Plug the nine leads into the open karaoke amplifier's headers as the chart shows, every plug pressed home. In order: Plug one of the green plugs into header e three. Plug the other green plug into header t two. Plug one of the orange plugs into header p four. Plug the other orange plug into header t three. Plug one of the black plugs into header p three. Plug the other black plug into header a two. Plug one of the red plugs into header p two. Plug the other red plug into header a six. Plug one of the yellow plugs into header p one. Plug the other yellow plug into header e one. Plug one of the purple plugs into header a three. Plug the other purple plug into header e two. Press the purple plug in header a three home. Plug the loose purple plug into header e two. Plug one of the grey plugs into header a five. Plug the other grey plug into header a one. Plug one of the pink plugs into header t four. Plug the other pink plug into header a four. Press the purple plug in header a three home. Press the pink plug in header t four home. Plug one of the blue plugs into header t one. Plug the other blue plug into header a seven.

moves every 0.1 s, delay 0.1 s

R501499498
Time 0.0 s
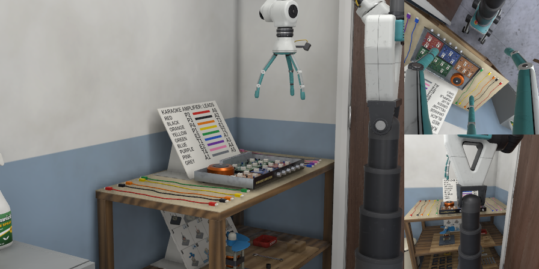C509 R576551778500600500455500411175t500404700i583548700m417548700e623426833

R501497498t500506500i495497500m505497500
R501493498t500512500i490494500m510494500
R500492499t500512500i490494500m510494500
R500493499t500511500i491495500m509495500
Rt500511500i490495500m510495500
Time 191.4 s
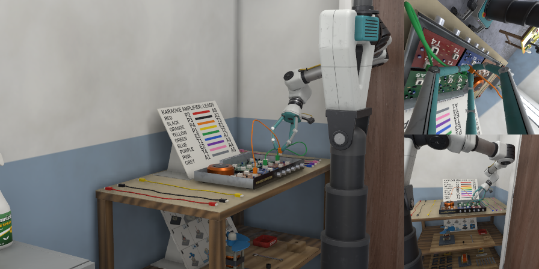C509 R581610831465575443461434436011t500487697i510503699m489504698e663513810

R501516500
hold
hold
hold
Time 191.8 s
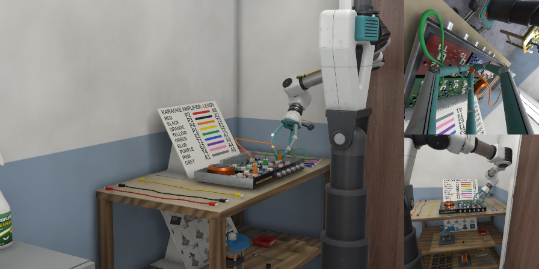C509 R581616832465575443461434436011t500487697i510503699m489504698e659517810

hold
hold
hold
hold
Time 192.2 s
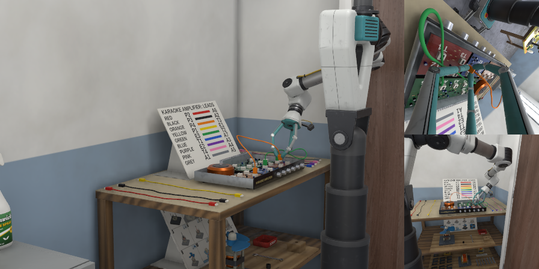C509 R581616832465575444461434436011t500487697i510503699m489504698e659517810

R500499498
R501502498503501498500
R501505498505501496500t500507498i484493494m516493494
R501506498
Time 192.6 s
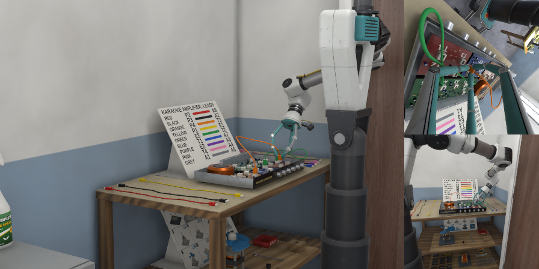C509 R581616832466576445460435436011t500487697i510503699m489504698e659517810

R501506498503501498500i485494494m515494495
R500505498
R500503498
R501500500501500499500
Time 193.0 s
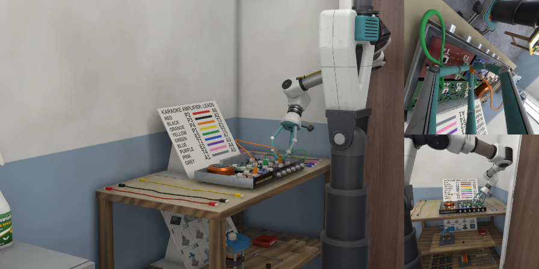C509 R581619832467579448457438434011t500488697i510504699m488505699e660517810

R502499501502500499500
R503498503503500498500i485493495
R504498504504500498500
R504498504504500498500
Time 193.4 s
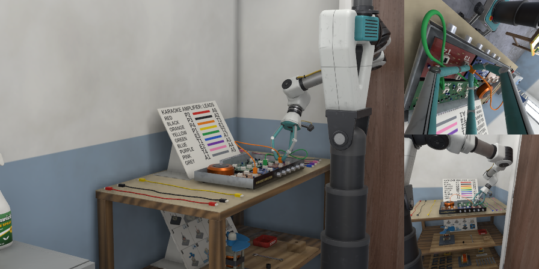C509 R582619833469580449457440433009t500491696i510503699m488504699e660517810

R503499502504500498500
R502500501i484494494m516494495
hold
Rt500501500
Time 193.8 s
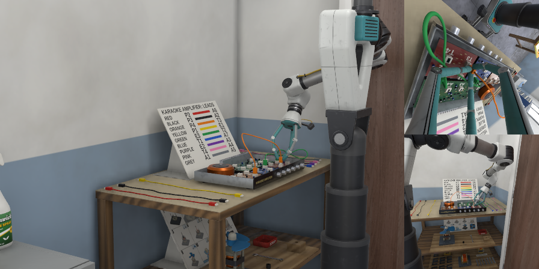C509 R583619834470583452456444430007t500493696i510502699m489503699e661516810

hold
hold
R502502499500502499500t500507497i476490490m524489490
R502503500500503499500t500514495i468485485m532485485
